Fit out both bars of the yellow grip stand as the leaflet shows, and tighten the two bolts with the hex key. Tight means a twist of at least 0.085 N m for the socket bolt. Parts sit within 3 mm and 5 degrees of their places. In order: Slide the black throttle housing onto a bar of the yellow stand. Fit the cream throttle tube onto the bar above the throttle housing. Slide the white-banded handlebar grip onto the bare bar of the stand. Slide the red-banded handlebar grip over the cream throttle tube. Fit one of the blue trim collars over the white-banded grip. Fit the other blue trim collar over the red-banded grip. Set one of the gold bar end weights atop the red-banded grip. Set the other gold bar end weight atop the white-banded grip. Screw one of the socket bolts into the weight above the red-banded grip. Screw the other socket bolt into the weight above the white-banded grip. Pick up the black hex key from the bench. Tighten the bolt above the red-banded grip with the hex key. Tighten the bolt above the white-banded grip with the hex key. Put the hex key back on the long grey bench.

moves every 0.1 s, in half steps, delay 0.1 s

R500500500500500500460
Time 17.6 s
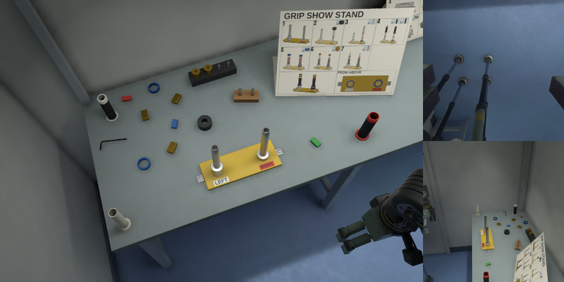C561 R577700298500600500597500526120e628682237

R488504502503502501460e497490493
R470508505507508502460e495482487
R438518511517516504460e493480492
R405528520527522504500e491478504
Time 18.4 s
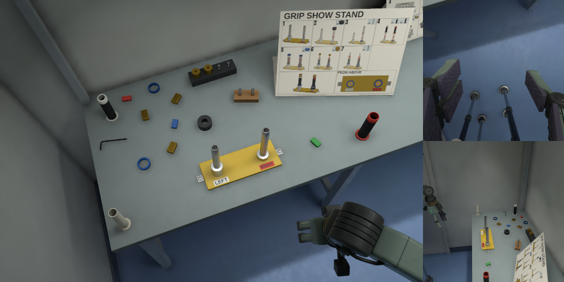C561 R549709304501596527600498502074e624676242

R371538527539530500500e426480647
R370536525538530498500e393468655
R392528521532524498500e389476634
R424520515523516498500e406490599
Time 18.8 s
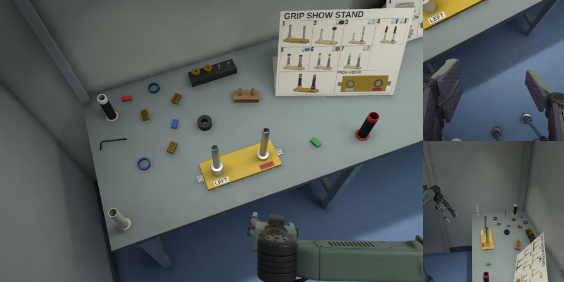C561 R523717310511586549598499480074e610671271

R458510508514510499500e442500559
Re475502525
R496500501
hold
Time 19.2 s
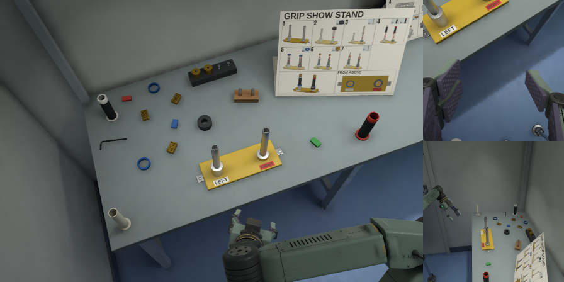C561 R515719311515582556597500474074e596669285

hold
B504500501
B515499503
B531497505
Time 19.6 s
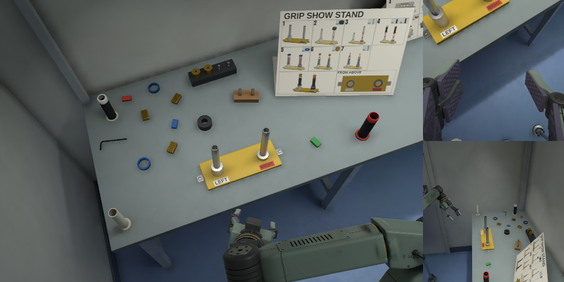C561 R515718312515582556597500474074e596670285

B545496508
B556496510
B561496511
B562495511
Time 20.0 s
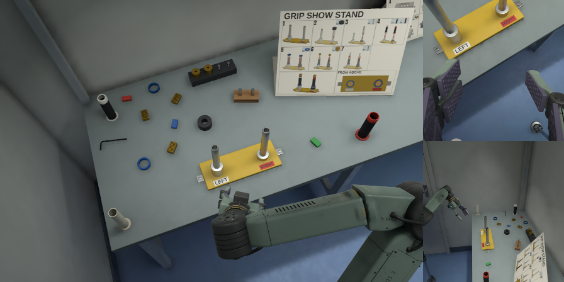C561 R508719330513582556597500477074e591670302

B559495511
B551496509
B537498507
B523499504
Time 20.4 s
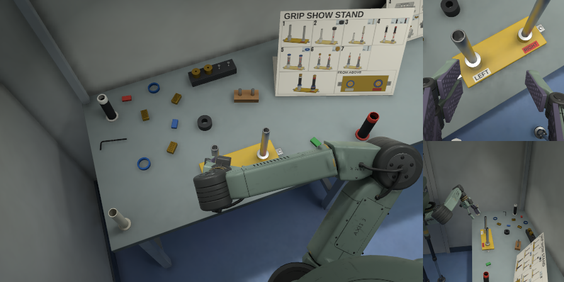C561 R499719351512582556598500479074e582670327

hold
hold
hold
hold
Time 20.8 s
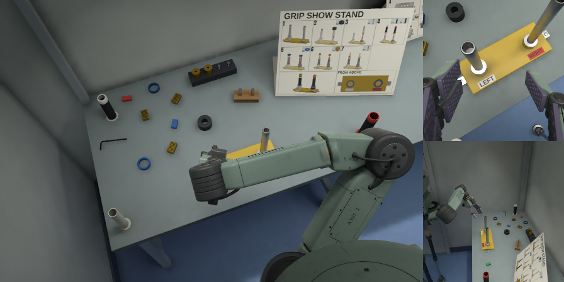C561 R497718354512582557598500480074e580670333

hold
hold
hold
R494500517
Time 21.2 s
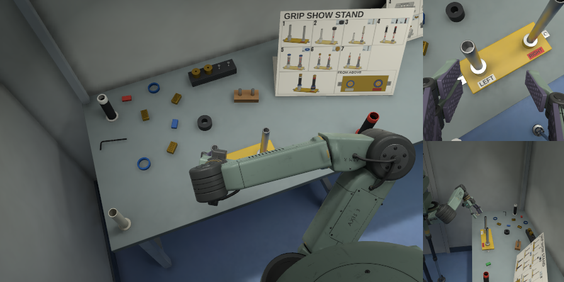C561 R497719354512582557598500480074e580670332

R486500542
R474500577
R463498604e468528540
R457500622e459546555
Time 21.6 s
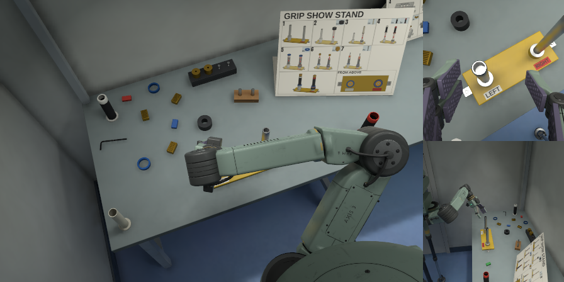C561 R494718365512582556598500480074e578670335

R458502628e455540550
R457500631e451522539
R457502626e448514533
R462522611e452520532
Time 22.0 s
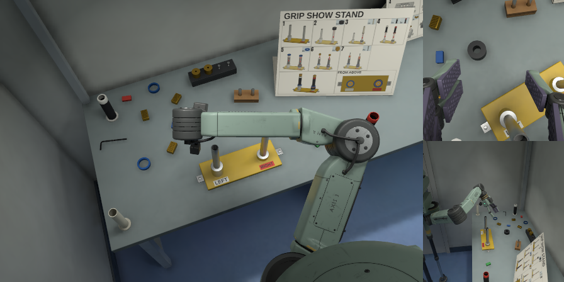C561 R485719392512582556598499479074e568677344

R470548589e464532529
R482584552e484546525
R492614523e498556522
R496630506e505560519
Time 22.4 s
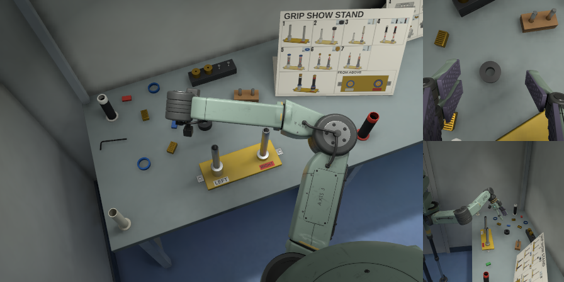C561 R480731407512582556598499479074e560683351

R497624499e504558516
R499596498
R499564498
R499530498
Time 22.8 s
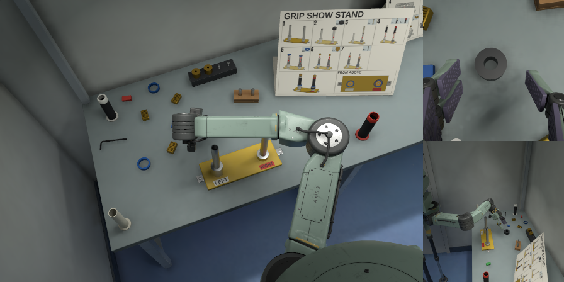C561 R480754408512581557598500480074e560694354

hold
hold
R500498500498500501500
hold
